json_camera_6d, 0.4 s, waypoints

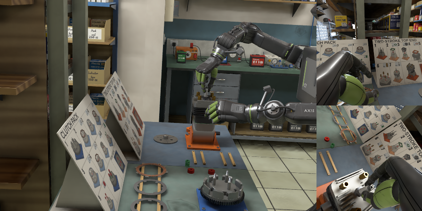R 204 -68 1636, -6 96 27, -82 11 -56, 1, tips 14 35 124, 16 58 126, 6 44 68, -10 40 60, -21 40 55. L 189 42 1345, -49 41 77, 84 47 28, 15, tips 15 -26 124, 15 -68 125, 6 -43 74, -10 -40 66, -21 -39 60. Base. Camera 611, 5 -96 -27
{"right": {"position": [0.204, -0.068, 1.636], "rotation": [0.568, 0.254, -0.783, -0.821, 0.110, -0.561], "gripper": 0.001, "thumb": [0.014, 0.035, 0.124], "index": [0.016, 0.058, 0.126], "middle": [0.006, 0.044, 0.068], "ring": [-0.010, 0.040, 0.060], "little": [-0.021, 0.040, 0.055]}, "left": {"position": [0.189, 0.042, 1.345], "rotation": [0.247, -0.783, 0.571, 0.837, 0.469, 0.281], "gripper": 0.015, "thumb": [0.015, -0.026, 0.124], "index": [0.015, -0.068, 0.125], "middle": [0.006, -0.043, 0.074], "ring": [-0.010, -0.040, 0.066], "little": [-0.021, -0.039, 0.060]}, "base": [0.000, 0.000, 0.000]}

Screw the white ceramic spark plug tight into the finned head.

{"right": {"position": [0.204, -0.069, 1.635], "rotation": [0.001, 0.267, -0.964, -0.998, -0.054, -0.016], "gripper": 0.000, "thumb": [0.017, 0.044, 0.121], "index": [0.017, 0.051, 0.123], "middle": [0.006, 0.044, 0.064], "ring": [-0.010, 0.042, 0.057], "little": [-0.021, 0.041, 0.052]}, "left": {"position": [0.189, 0.042, 1.345], "rotation": [0.247, -0.783, 0.571, 0.837, 0.469, 0.281], "gripper": 0.015, "thumb": [0.015, -0.025, 0.125], "index": [0.015, -0.069, 0.125], "middle": [0.006, -0.043, 0.074], "ring": [-0.010, -0.040, 0.066], "little": [-0.021, -0.039, 0.059]}, "base": [0.000, 0.000, 0.000]}
